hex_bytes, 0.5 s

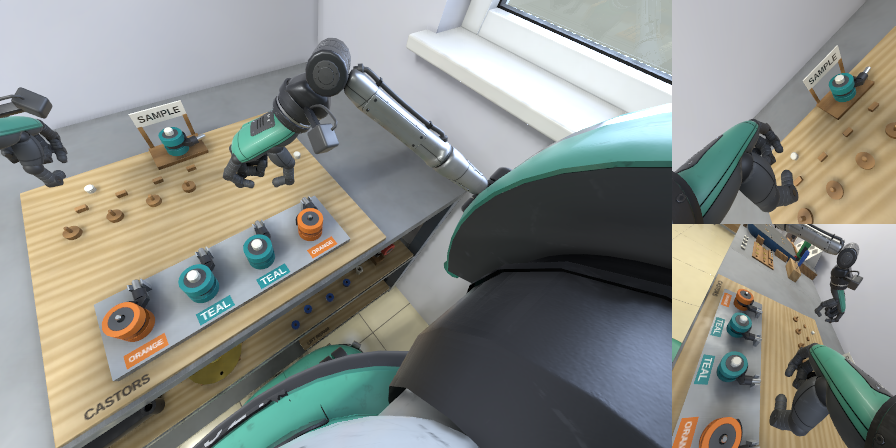R -98 359 306, -1 100 0, -99 -1 -15, 16, tips 17 25 107, 17 69 108, 6 43 73, -10 40 65, -22 39 59. L -465 385 342, 0 100 0, 40 0 -92, 16, tips 17 -25 106, 17 -68 108, 7 -43 74, -10 -40 66, -21 -39 59. Base. Camera 498, 6 84 55, 100 -8 0

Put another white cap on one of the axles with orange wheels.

33369D74E800801A2FD568008008008008008008008008008037FB80D8008008007175CABA380C809540D6A800800800800800800800800800800800800800800800800800800
